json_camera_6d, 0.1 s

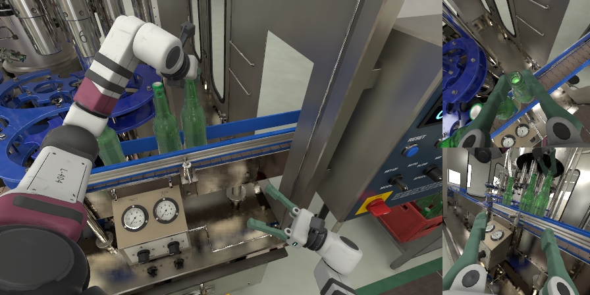R 102 146 586, -85 -47 22, 49 -59 64, 100. L -88 -187 628, 11 -5 99, 99 10 -11, 24. Head 29 43. Camera 1590, 0 -73 -69
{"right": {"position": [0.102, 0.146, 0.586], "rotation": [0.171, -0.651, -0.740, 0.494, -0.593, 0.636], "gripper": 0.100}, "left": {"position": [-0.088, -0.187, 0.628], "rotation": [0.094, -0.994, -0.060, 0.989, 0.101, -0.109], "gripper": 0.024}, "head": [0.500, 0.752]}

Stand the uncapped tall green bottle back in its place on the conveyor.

{"right": {"position": [0.102, 0.146, 0.583], "rotation": [0.172, -0.649, -0.741, 0.494, -0.594, 0.635], "gripper": 0.100}, "left": {"position": [-0.088, -0.180, 0.629], "rotation": [0.096, -0.993, -0.063, 0.989, 0.102, -0.109], "gripper": 0.000}, "head": [0.501, 0.751]}
